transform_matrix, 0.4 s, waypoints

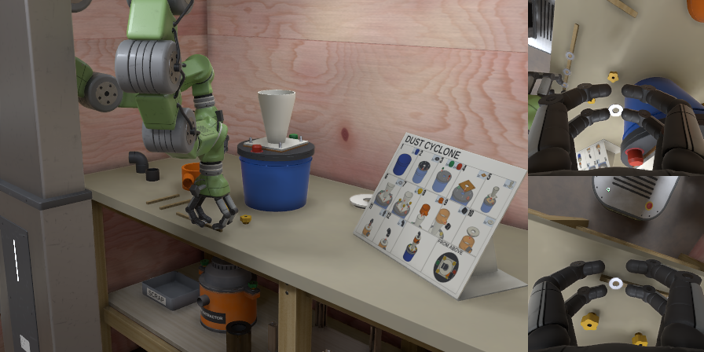R 346 -16 14, 0 0 -100, -34 94 0, 24, tips 18 -20 131, 18 20 131, -18 20 130, -18 -20 131. L 477 127 158, 8 -16 -98, 91 41 0, 11, tips 18 14 131, 18 -13 131, -18 -15 131, -18 15 131. Base. Camera -667 -1256 594, 67 69 -27, 72 -70 0
right matrix: -0.942 -0.336 -0.004 0.346 -0.336 0.942 0.000 -0.016 0.003 0.001 -1.000 0.014; gripper: 0.024; thumb: 0.018 -0.020 0.131; index: 0.018 0.020 0.131; middle: -0.018 0.020 0.130; ring: -0.018 -0.020 0.131
left matrix: -0.402 0.912 0.076 0.477 0.899 0.409 -0.158 0.127 -0.175 0.004 -0.985 0.158; gripper: 0.011; thumb: 0.018 0.014 0.131; index: 0.018 -0.013 0.131; middle: -0.018 -0.015 0.131; ring: -0.018 0.015 0.131
base: 0.000 0.000 0.000

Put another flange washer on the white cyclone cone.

right matrix: -0.942 -0.336 0.001 0.346 -0.336 0.942 0.004 -0.017 -0.002 0.004 -1.000 0.004; middle: -0.018 0.020 0.131
left matrix: -0.402 0.912 0.075 0.478 0.899 0.409 -0.158 0.127 -0.175 0.004 -0.985 0.157; index: 0.018 -0.014 0.131; middle: -0.018 -0.003 0.125; ring: -0.018 0.003 0.125
